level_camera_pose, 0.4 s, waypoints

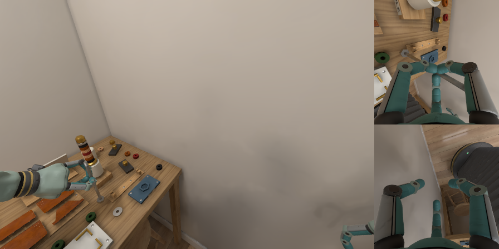R 450 461 127, 0 100 0, -97 0 -24, 56, tips 0 -36 147, 31 18 147, -31 18 147. L -335 410 330, 39 66 65, -13 -65 75, 5, tips 0 7 132, 7 -2 131, -14 -9 133. Base. Head -14 31. Camera 575, 0 51 86, 100 0 0
R613615282500600500403500476056t500500500i500500500m500500500 L416603332539566565487435575005t500500500i500500500m500500500 B500500500 E500500

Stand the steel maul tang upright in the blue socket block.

L426588338545565562490435575000t500495496i492503494m509506494
